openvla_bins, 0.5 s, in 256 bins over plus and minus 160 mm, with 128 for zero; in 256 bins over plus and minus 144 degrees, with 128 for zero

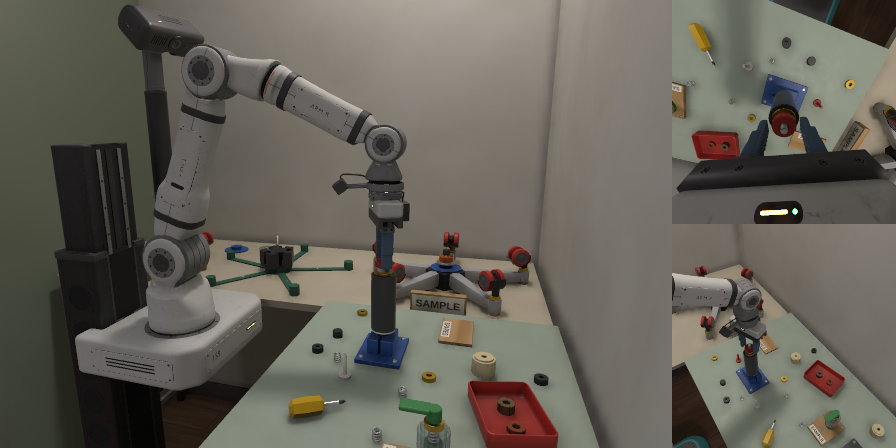R 95 68 900, 1 98 22, -9 -22 97, 45. Camera 465, -1 -98 -22

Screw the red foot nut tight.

127 129 128 128 76 116 104
